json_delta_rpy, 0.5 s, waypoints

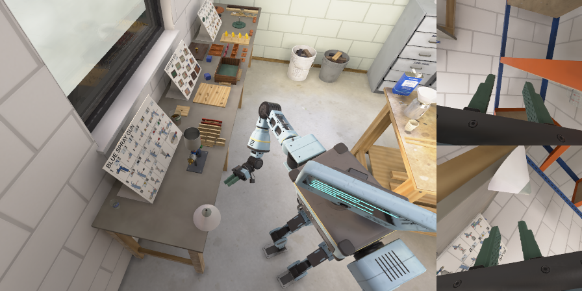R 337 -395 888, 96 26 -10, -16 80 58, 28. L 452 331 956, 89 -37 -26, 40 91 9, 44. Base. Camera 641 176 2079, -24 -56 -79, -92 39 1

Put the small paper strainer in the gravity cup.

{"right": {"position": {"x": 11.9, "y": 29.1, "z": -40.6}, "rotation": {"roll": -26.5, "pitch": -22.2, "yaw": 3.0}}, "left": {"position": {"x": 8.9, "y": 0.6, "z": -0.9}, "rotation": {"roll": -6.2, "pitch": -1.1, "yaw": 3.1}}, "base": {"forward": 0.1, "left": -0.1, "turn_left": 0.0}}
